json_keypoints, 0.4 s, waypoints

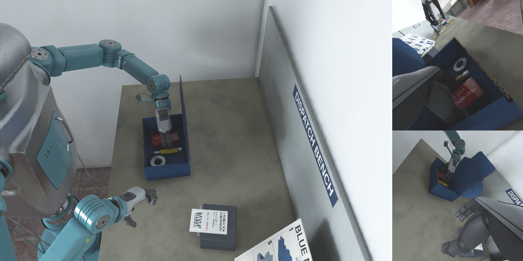R 446 -222 145, 17 -1 -99, 52 85 8, 67, tips 15 5 124, 21 88 125, 4 88 126. L 482 156 21, 0 0 -100, -24 97 0, 58, tips 14 -9 125, 21 -82 126, 4 -82 125. Base. Camera 634 -677 1046, -2 65 -76, 100 -1 -3
{"right": {"points": [426.0, -221.7, 263.0, 423.6, -259.6, 141.0, 468.8, -185.2, 148.3], "thumb": [15.5, 5.4, 124.4], "index": [21.2, 87.7, 125.5], "middle": [3.7, 87.7, 125.7]}, "left": {"points": [482.1, 155.9, 141.4, 472.4, 193.8, 21.4, 491.5, 118.1, 21.3], "thumb": [14.5, -9.0, 124.5], "index": [21.0, -82.0, 125.6], "middle": [3.7, -81.9, 125.5]}, "base": [0.0, 0.0, 0.000]}

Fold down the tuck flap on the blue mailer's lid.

{"right": {"points": [426.2, -221.3, 263.1, 423.7, -259.5, 141.1, 469.2, -184.6, 148.4], "thumb": [15.5, 5.0, 125.0], "index": [21.0, 87.5, 125.5], "middle": [3.7, 87.9, 125.7]}, "left": {"points": [482.0, 156.0, 154.3, 472.5, 194.4, 34.3, 491.3, 117.5, 34.3], "thumb": [15.5, -9.6, 124.5], "index": [21.0, -84.1, 125.6], "middle": [3.7, -84.1, 125.5]}, "base": [0.2, 0.5, 0.000]}
